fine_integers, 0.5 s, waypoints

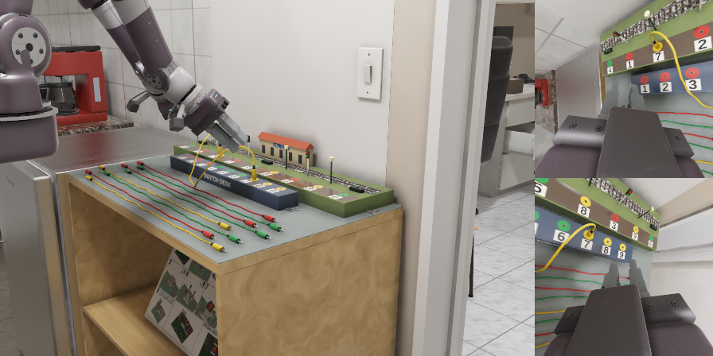R 529 -147 147, 61 -36 -71, 30 -72 63, 21. L 574 204 146, 57 44 -70, -22 -73 -64, 21. Base. Camera -167 -1174 408, 58 77 -27, 80 -61 -1
52853,-14682,14700,23861,6802,7037,2139,57384,20442,14605,-23838,5474,-6535,2142,0,0,0

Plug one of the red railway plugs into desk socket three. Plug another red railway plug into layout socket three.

51650,-19120,14110,20810,11819,756,2139,53769,24498,13918,-21127,11078,-179,2142,-10,-20,0
